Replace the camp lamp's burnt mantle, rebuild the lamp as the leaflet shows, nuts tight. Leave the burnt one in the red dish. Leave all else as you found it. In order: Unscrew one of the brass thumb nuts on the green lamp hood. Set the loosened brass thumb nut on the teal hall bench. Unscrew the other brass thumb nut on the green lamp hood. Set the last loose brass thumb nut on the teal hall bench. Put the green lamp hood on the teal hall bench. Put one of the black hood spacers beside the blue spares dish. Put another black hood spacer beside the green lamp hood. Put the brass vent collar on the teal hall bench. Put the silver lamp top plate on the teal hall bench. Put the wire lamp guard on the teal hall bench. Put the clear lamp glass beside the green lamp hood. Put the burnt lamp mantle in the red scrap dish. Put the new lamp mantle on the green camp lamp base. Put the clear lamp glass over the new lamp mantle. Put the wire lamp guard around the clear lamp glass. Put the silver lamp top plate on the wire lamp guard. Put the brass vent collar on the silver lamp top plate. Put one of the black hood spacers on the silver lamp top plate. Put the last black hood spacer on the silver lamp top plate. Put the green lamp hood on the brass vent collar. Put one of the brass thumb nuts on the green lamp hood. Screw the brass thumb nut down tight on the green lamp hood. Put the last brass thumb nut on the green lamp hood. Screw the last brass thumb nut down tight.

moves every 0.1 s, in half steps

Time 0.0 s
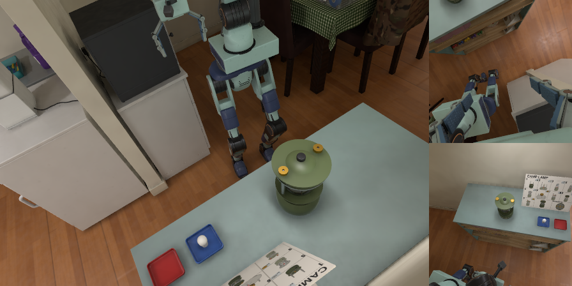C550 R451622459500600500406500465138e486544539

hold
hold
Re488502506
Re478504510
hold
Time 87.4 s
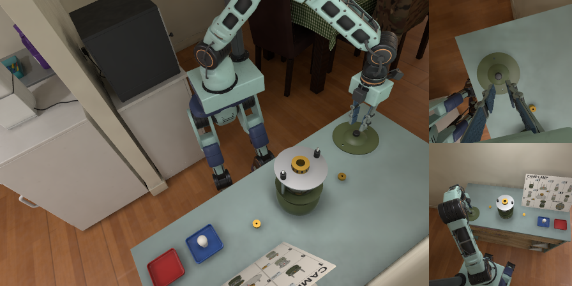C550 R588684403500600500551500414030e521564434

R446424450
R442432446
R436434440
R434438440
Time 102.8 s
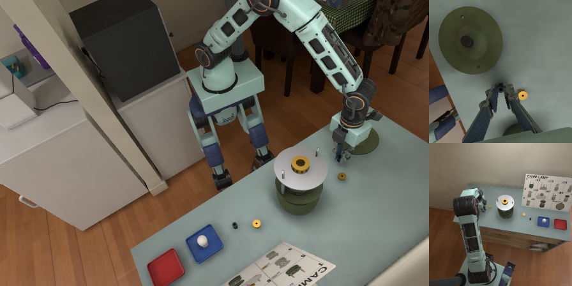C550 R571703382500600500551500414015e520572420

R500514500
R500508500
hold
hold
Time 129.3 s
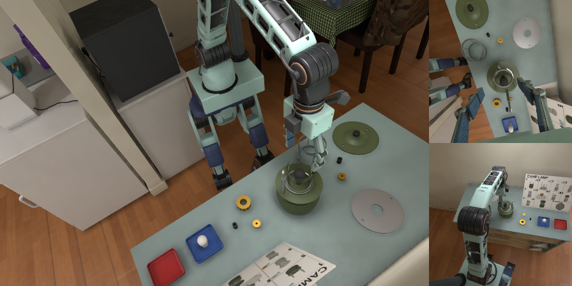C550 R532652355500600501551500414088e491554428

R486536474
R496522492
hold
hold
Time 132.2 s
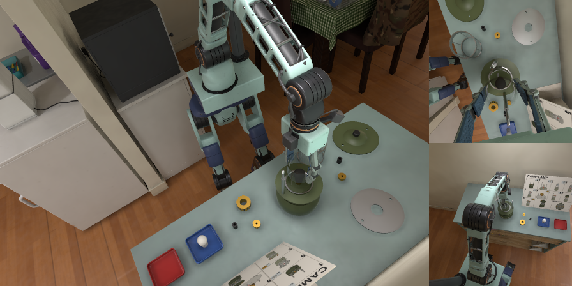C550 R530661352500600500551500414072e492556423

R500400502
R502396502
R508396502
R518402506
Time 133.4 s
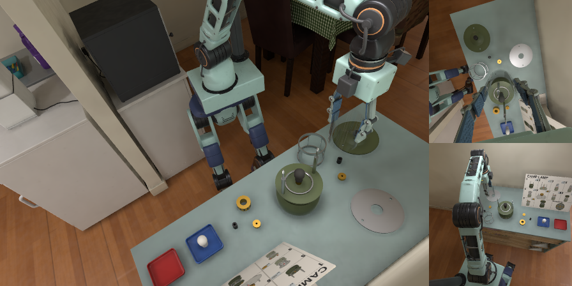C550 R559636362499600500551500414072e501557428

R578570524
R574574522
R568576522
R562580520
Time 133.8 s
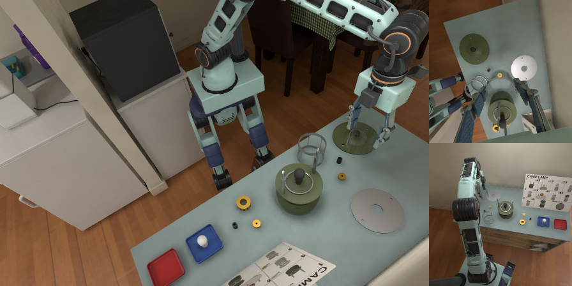C550 R577654368499600500551501414072e511563424

R558586518
R554590516
R548594516
R540594512
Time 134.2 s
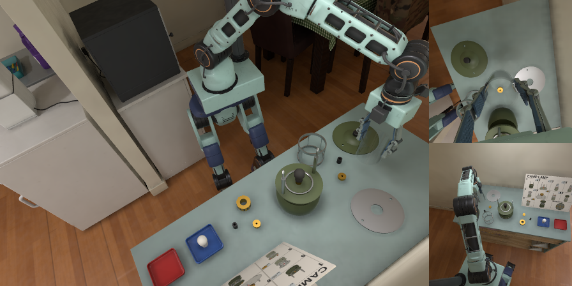C550 R588674371499600500551501414072e521572421

R530590510
R520584506
R510566502
R504548500
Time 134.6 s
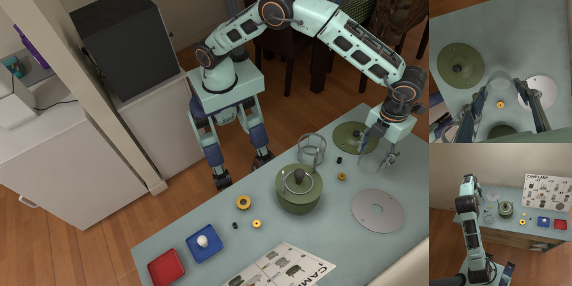C550 R591691372499600500551501414072e527580418

R502530500
R500522502
R500514502
R500506500
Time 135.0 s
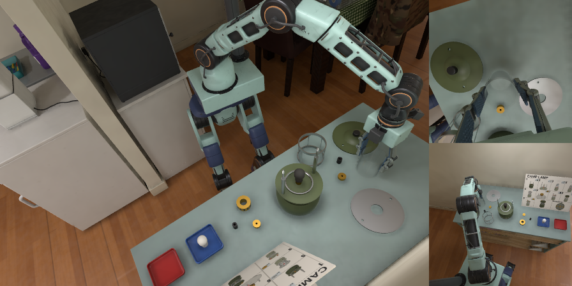C550 R592695373500600500551500414072e528582417

hold
hold
R500502500500500500516
hold
hold
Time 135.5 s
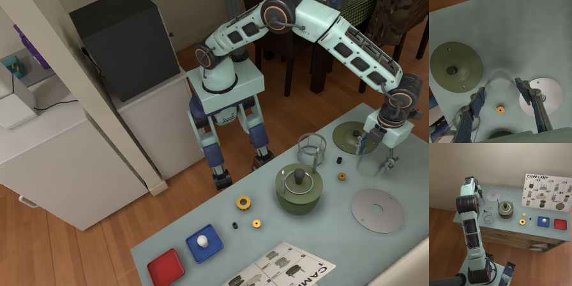C550 R592696373500600500551500414084e528583417

hold
R500492500
R500478500
R500454500
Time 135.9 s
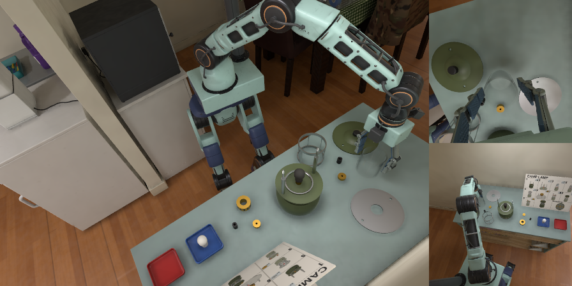C550 R592694373500600500551500414088e528582417

R498428500
R490412498500500500460
R480402494500500500460
R464406490500500500460
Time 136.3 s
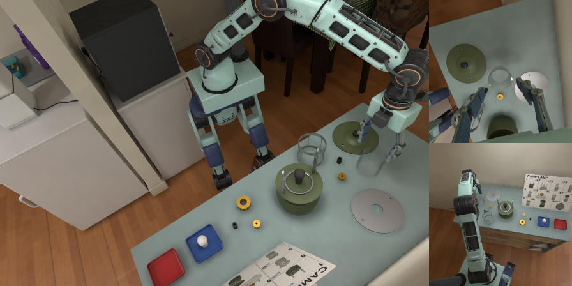C550 R590676372500600499551499414078e522574420

R446412484502500500468
R432420478502500502500e456458516
R422428476
R420438476
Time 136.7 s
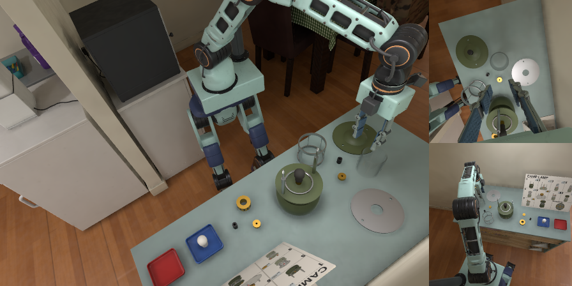C550 R576658367500600500551500414046e512564424

R412446471
R408454469
R406464469
R402474469
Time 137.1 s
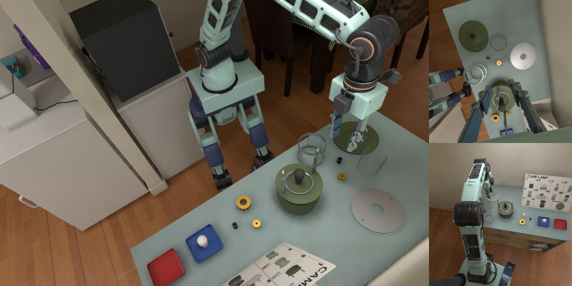C550 R557647361500600500551500414046e501557426

R400488469
R406504469
R418524474
R438542480
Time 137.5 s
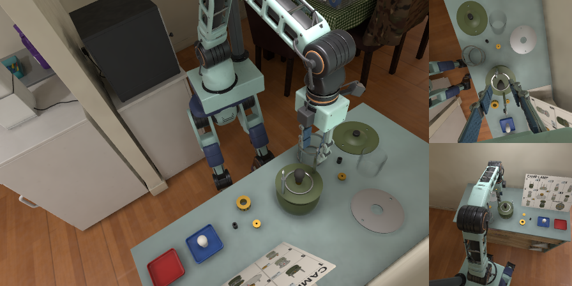C550 R537648354500600500551500414046e492554427

R458556486
R476556492
R488544496
R498524498
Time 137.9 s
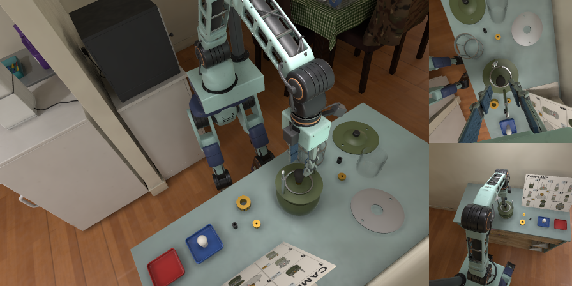C550 R530659352500600500551500414046e491556424

R500510500
hold
hold
hold
R500508500
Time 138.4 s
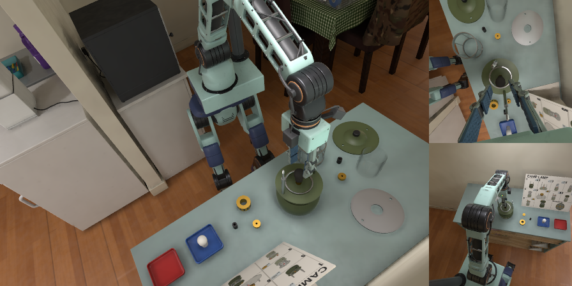C550 R530660352500600500551500414046e492556424

R500520500
R500538500
R500546500
R500542500
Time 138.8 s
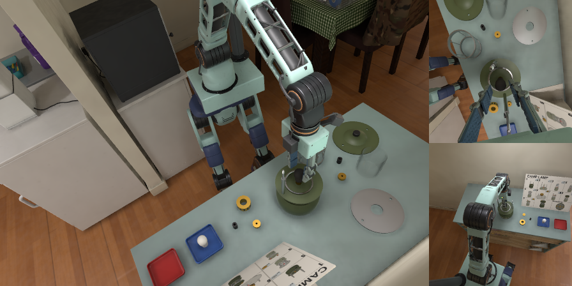C550 R530667352500600500551500414046e493557421

R500532500
R500522500
R502512500
hold
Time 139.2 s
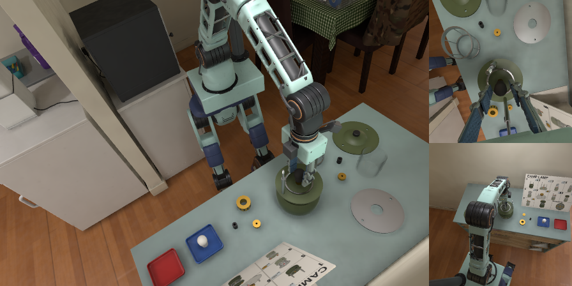C550 R530672352500600500551500414046e493559419

hold
R500500500500500500480
hold
hold
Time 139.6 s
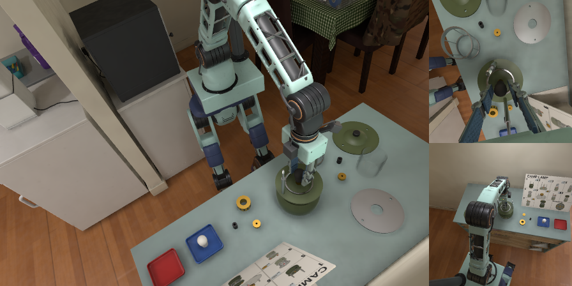C550 R530673352500600500551500414035e494559419

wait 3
R500500500500500500497
hold
hold
R500486500
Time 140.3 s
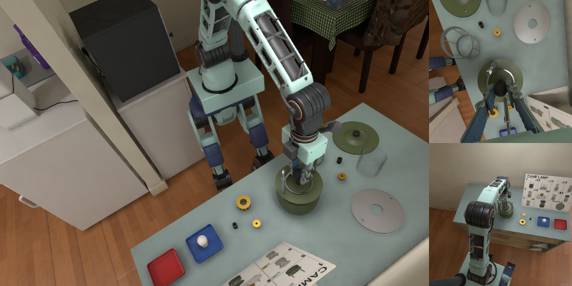C550 R530672352500600500551500414028e494559419

R500470500
R500450502
R498436500
R494422498500502500500
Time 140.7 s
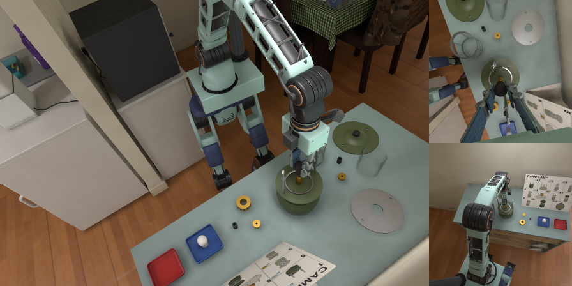C550 R530661352500600500551500414028e492556423

R490410496
R476408490
R462412484
R444430476502502500500
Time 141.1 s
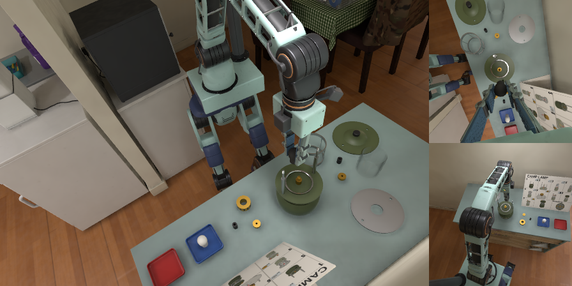C550 R524641349500600499551499414028e488553428

R428448470
R412472463
R404490459500502502500
R402508457
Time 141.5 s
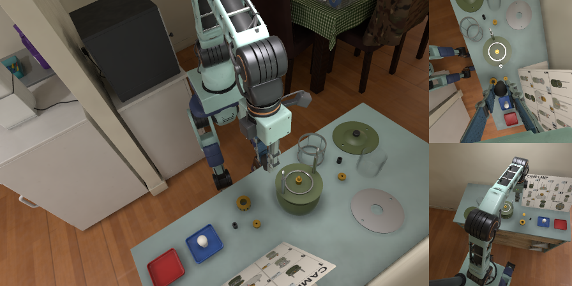C550 R505636341500600500549500413028e483553426

R404520457500502500500
R404532457e482516470
R404536459
R410542461500502502500
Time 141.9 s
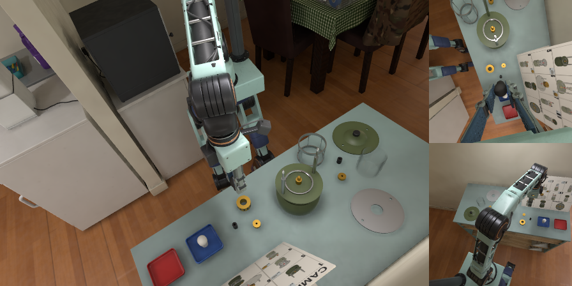C550 R485643332500600500549500413028e478556419

R408544461
R412548461
R412552461
R414554461498502500500
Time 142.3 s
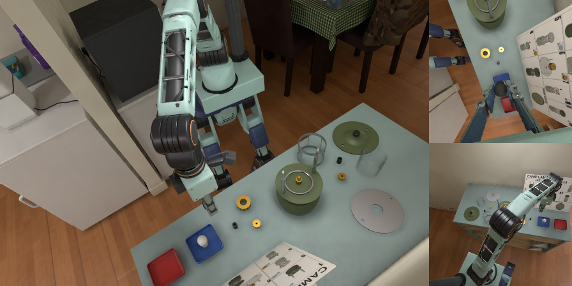C550 R466654323500600501548500412028e472563410

R416554463
R416558463
R418560464
R420562466500502502500
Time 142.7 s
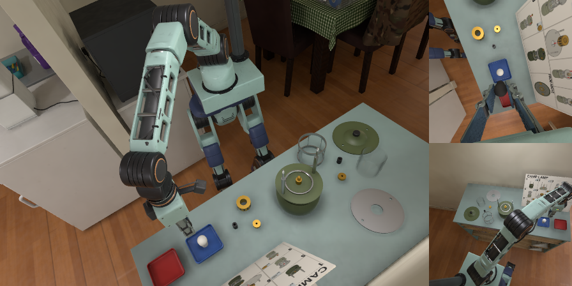C550 R448667315500600500547500412028e464572400

R420562466
R422564466
R422566466498502500500
R432564470
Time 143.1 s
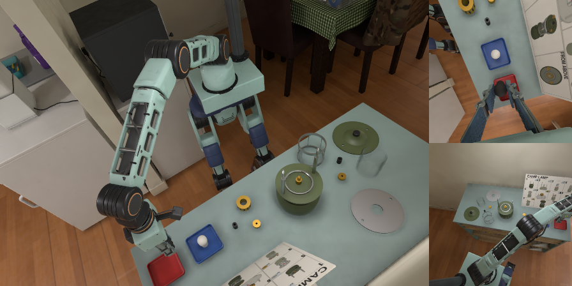C550 R431681308501600501546501411028e454587391

R442558474498502502500
R462542482
R480526490
R494512496
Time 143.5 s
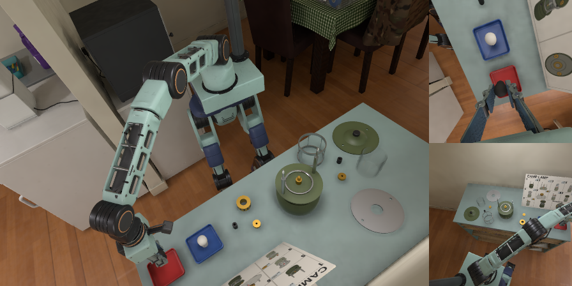C550 R424689304500600500545500411028e449598386

hold
R500500500
hold
hold
hold
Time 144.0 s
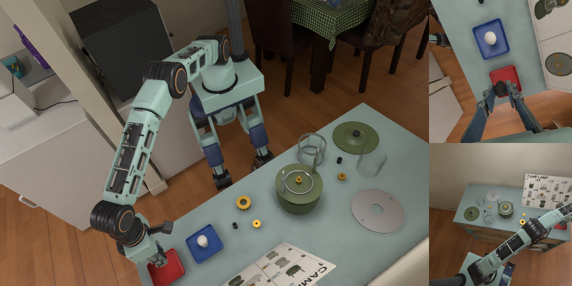C550 R423689304500600500545500411028e449598386

R500514500
R500528500
R500542500
R500546500
